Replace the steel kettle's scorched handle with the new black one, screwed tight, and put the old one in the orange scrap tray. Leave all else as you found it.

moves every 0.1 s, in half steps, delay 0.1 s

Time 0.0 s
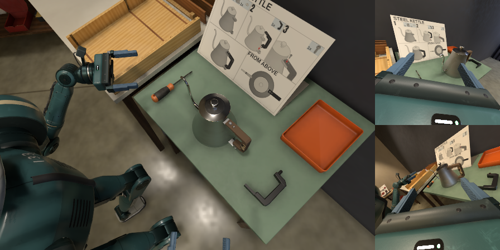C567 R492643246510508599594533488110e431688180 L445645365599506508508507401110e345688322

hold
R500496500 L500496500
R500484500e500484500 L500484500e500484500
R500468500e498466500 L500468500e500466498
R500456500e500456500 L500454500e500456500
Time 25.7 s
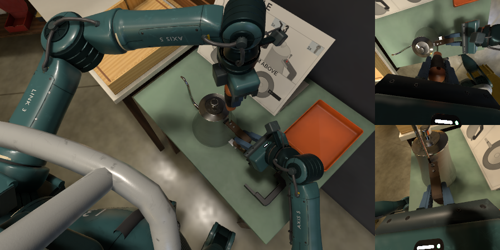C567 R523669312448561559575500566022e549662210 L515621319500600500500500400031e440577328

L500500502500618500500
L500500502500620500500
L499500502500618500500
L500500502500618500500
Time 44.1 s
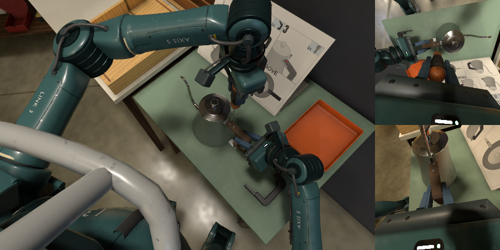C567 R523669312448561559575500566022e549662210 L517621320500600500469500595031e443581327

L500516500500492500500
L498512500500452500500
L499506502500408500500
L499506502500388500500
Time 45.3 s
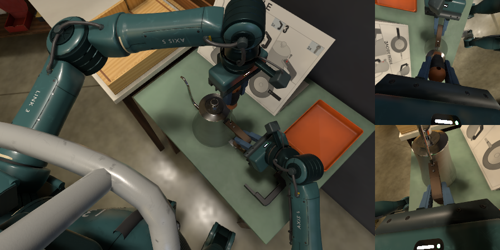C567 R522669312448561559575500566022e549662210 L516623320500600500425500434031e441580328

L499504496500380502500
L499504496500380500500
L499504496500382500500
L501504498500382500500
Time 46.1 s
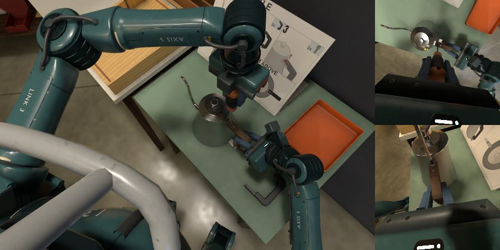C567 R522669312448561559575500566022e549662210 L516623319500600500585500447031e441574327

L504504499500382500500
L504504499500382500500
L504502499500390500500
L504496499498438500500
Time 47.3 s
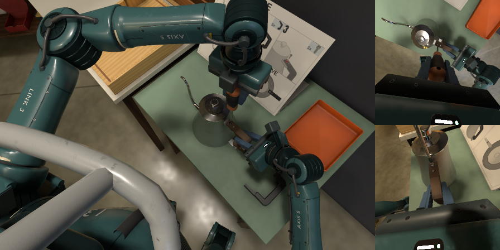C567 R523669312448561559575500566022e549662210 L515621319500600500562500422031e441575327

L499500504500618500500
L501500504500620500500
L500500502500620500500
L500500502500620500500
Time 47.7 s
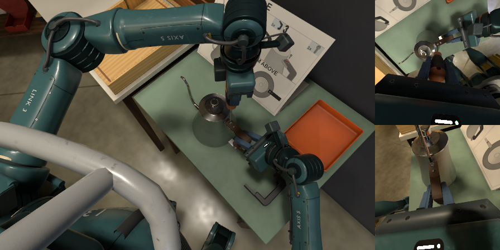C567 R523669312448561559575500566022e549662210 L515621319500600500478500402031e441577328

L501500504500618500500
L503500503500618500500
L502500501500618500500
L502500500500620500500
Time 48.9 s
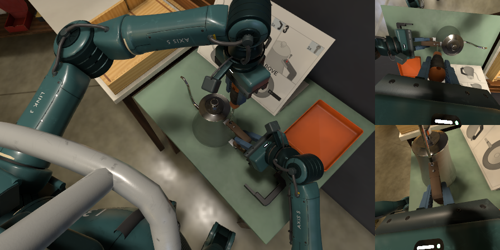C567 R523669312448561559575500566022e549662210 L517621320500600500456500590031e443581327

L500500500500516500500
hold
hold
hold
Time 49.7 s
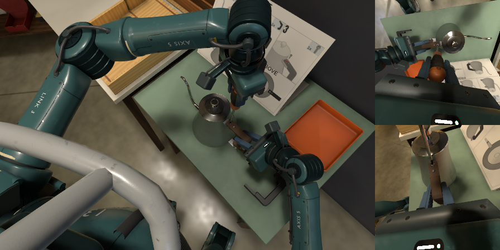C567 R523669312448561559575500566022e549662210 L517622319500600500455499590031e444582327

L499506502500388500500
L499506502500382498500
L499506502500382498500
L498506500500382500500
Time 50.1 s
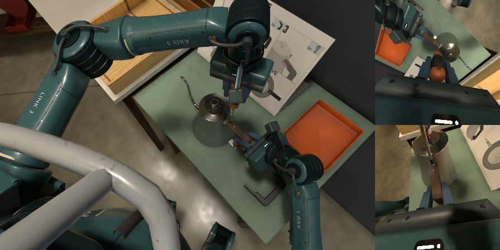C567 R522669312448561559575500566022e549662210 L517622320500600500403500525031e443581328

L498506500500382500500
L498506500500382498500
L498506499500382498500e490490502
L498506499501382498500
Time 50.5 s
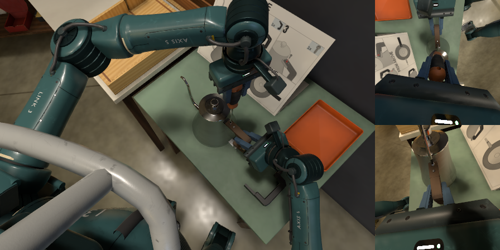C567 R522669312448561559575500566022e549662210 L516622320499600500418500442031e442580328

L500506498500380500500
L500506498500380500500
L500504498500382500500
L499504496501382498500
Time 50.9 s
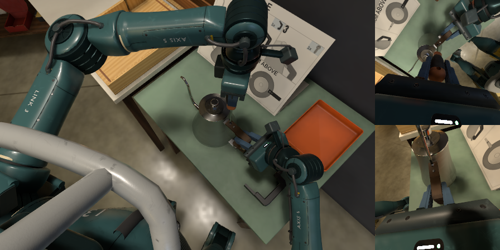C567 R522669312448561559575500566022e549662210 L516622319499600500492500400031e441578328

L501504496502382500500
L503504497500382500500
L504504499500382500500
L503504497500382498500
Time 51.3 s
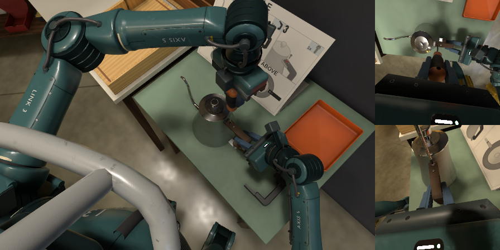C567 R523669312448561559575500566022e549662210 L516622319499600500563500423031e441576327

L503504497501380498500
L504504499500380498500
L504504501500382498500
L504502501500392500500
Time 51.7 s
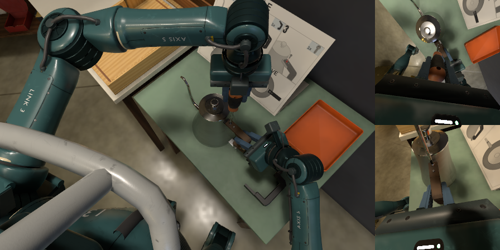C567 R522669312448561559575500566022e549662210 L516623319500600500599500511031e442574327

L504496499500438500500
L502488500500496498500
L500488500500554498500
L496494501500596500500
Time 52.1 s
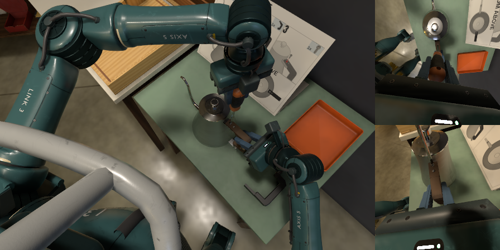C567 R523669312448561559575500566022e549662210 L517621318500600500598500520031e442573326

L496500501500616500500
L496500501500618500500
L496500501500618500500
L498500500500618500500
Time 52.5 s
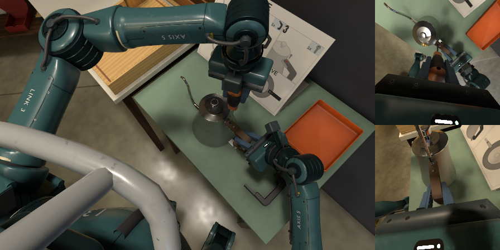C567 R523669312448561559575500566022e549662210 L516621319500600500578500437031e441575327

L499500502500618500500
L499500502500618500500
L499500504500618500500
L501500504500620500500
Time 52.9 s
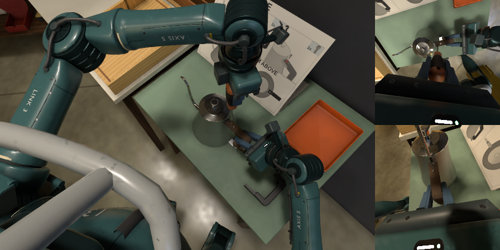C567 R523669312448561559575500566022e549662210 L516621319500600500512500401031e441577327

L501500504500618500500
L502500501500618500500
L502500501498620500500
L502500501498620500500
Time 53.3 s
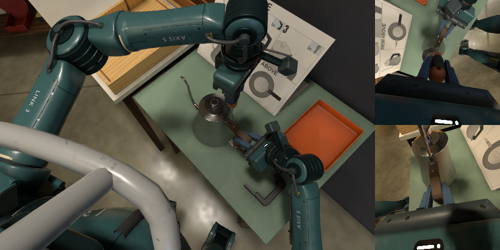C567 R523669312448561559575500566022e549662210 L516621320500600500423500437031e442579328

L502500501500618500500
L504500499500618500500
L504500499500618500500
L502500500500620500500
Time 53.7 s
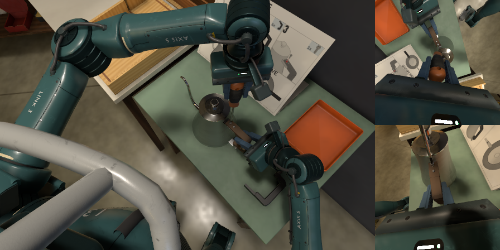C567 R523669312448561559575500566022e549662210 L517621320500600500400500509031e443580327

L501500498500620500500
L503500497500616500500
L503498497500602500500
L501498498500582500500
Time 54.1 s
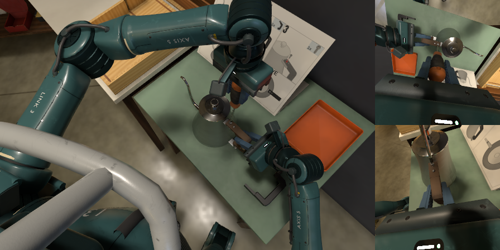C567 R523669312448561559575500566022e549662210 L517621320500600500449500586031e444582327

L500500498500548500500
hold
L500500500500502500500
hold
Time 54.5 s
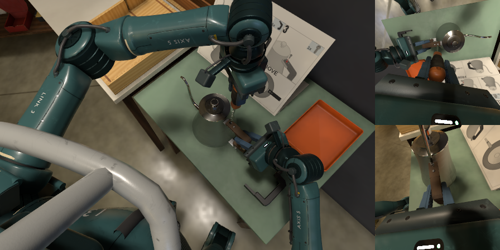C567 R523669312448561559575500566022e549662210 L517621319500600500469500595031e444582327

hold
L500508500
L498514500500494500500
L499512502500456500500
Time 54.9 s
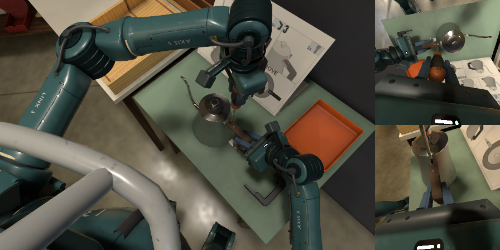C567 R523669312448561559575500566022e549662210 L517622319500600500467499595031e444583327

L499506502500414500500
L499506502500392500500
L499506502500388500500
L497506503500388500500
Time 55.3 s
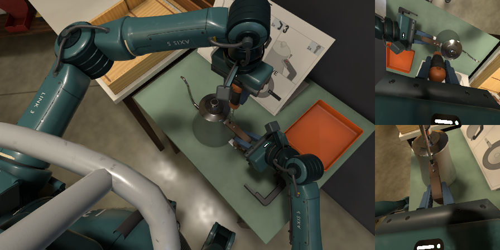C567 R522669312448561559575500566022e549662210 L517622320500600500413499550031e443582327

L497506503500388500500
L496506501500390500500
L496506501500388500500
L496506501500388500500
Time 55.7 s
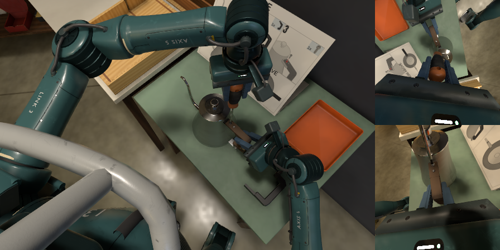C567 R522669312448561559575500566022e549662210 L516622320500600500405500470031e442581328

L498506499500388500500
L498506499500388500500
L498506499500388500500
L500506498500388500500
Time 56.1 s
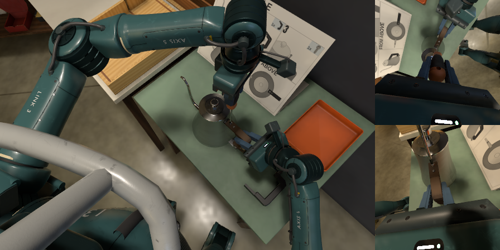C567 R522669312448561559575500566022e549662210 L515622320500600500457500410031e441580328

L499506496500388500500
L501506496500388500500e496486499
L501506498500388500500
L501506498500390500500
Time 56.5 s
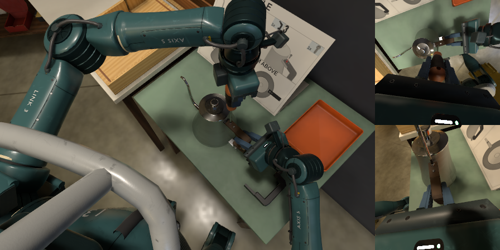C567 R522669312448561559575500566022e549662210 L515622319500600500538500407031e441577328

L501506498500388500500
L503506497500388500500
L504506499500388500500
L504504499500388500500
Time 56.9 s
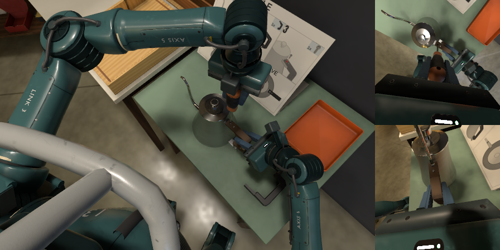C567 R522669312448561559575500566022e549662210 L516622318500600500594500465031e441575327

L504504499500388500500
L504504501500388500500
L504504501500398500500
L502496501500442498500
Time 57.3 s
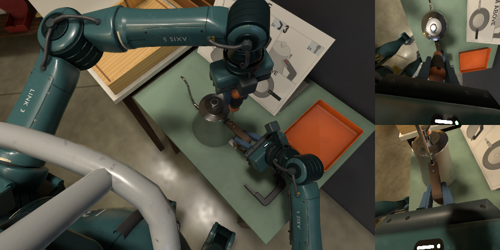C567 R522669312448561559575500566022e549662210 L517622318500600500594500535031e442574327

L500488500500490498500
L500488500
L500494500
hold
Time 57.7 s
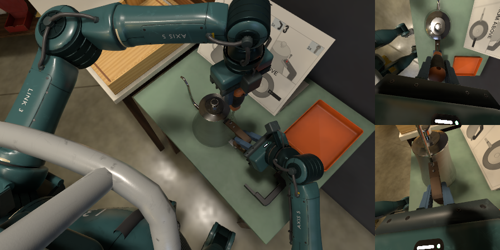C567 R523669312448561559575500566022e549662210 L517621318500600500588500547031e442572326

hold
L490470511500504500500
L476442527500508500500
L453440553505524495500
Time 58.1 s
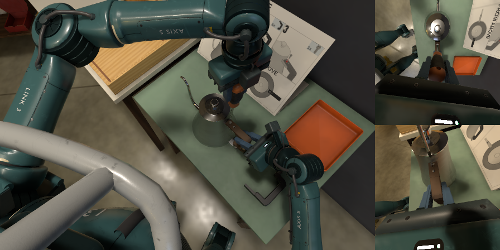C567 R523669312448561559575500566022e549662210 L514615321500600500590500544031e439570326

L437456577512540489500
L426490592520552483500
L424520595528558481500
L425546590535562481500
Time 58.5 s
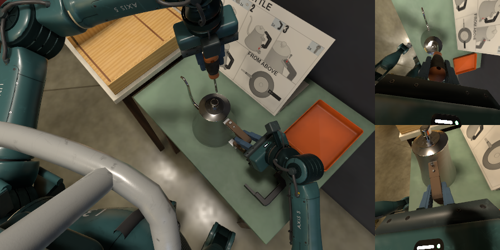C567 R523669312448561559575500566022e549662210 L500612340514598512598485508031e417572332

L431560587539564482500
L433572580545564483500
L436578573552562485500
L438584565554556487500
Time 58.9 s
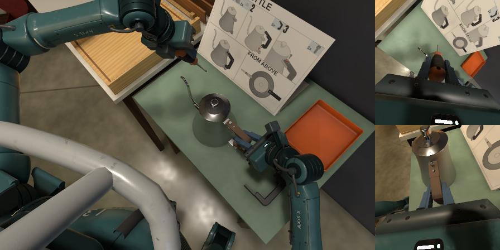C567 R523669312448561559575500566022e549662210 L485626357538587531587478456031e390585330

L440590558555550489500
L444594551555542489500
L446598542553534489500
L452598530542520486500
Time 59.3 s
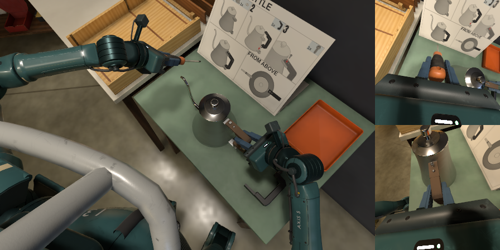C567 R523669312448561559575500566022e549662210 L473646369558566548566496425031e370598321

L456594523530508480500
L468576512519504483500
L480554503512502489500
L490536500506500492500
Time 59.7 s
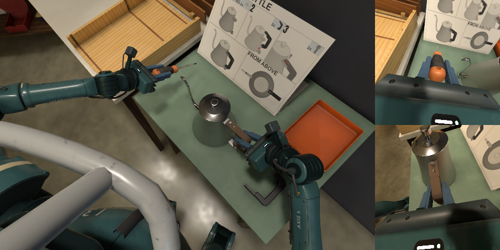C567 R523669312448561559575500566022e549662210 L466662372567550554563500422031e364609314

L492534500504500493500
L488534503505500495500
L488534501507500494500
L487538499506500492500
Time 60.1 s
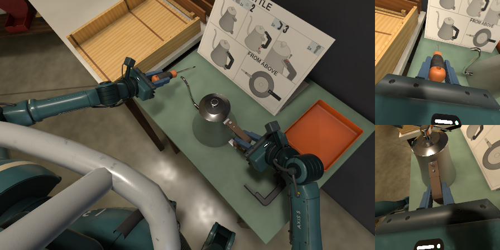C567 R523669312448561559575500566022e549662210 L464669372570545556562500422031e362623307

L485550496504498493500
L484556494
L485554491502500500500
L490546492502500500500
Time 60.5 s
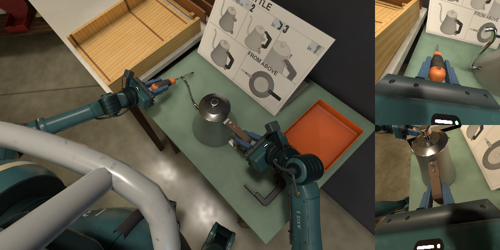C567 R523669312448561559575500566022e549662210 L461680371571541558563500422031e363634298

L491548490
L494552491
L497540497e510518491
L495536495e509514494
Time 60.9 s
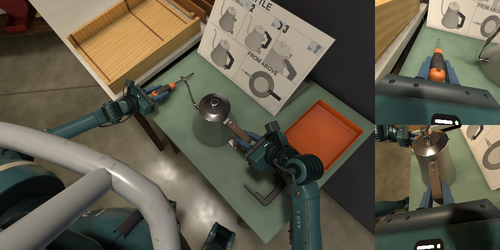C567 R523669312448561559575500566022e549662210 L460688370572538558563500422032e365641293

L497528497e506506499
L500516498497500503518e503500503
L500512498e501498504
L500510498495500505500e499496506
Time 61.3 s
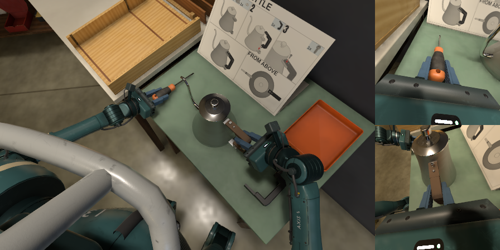C567 R522669312448561559575500566022e549662210 L459692369571538558563500423036e366642292

hold
hold
hold
hold
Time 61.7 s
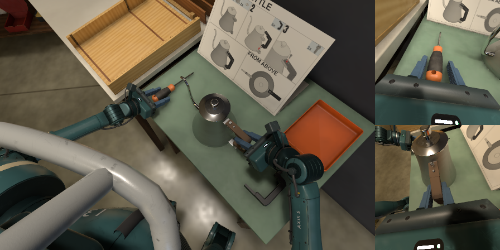C567 R523669312448561559575500566022e549662210 L459692369571540558563500422050e366642293

hold
L502480500
L504454499e487490497
L509420494494498499500e484490492
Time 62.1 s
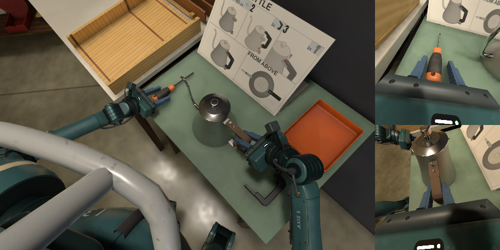C567 R523669312448561559575500566022e549662210 L460687369571541558563500423050e365641293

L519396487484494500500e488492495
L533384475466486502500
L543388467450478504493e530500538
L553400456442470506500e556494569
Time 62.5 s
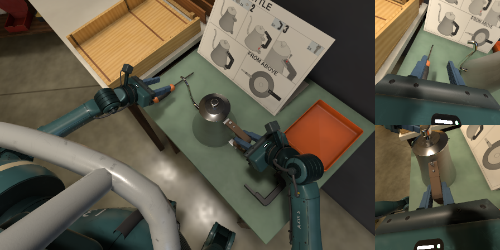C567 R523669312448561559575500566022e549662210 L466664364565555553570484431048e366640295

L558414451438464509487e586498582
L566426443437458511500e628508586
L576434432435452514492e663502584
L586446423437446520500e673472583
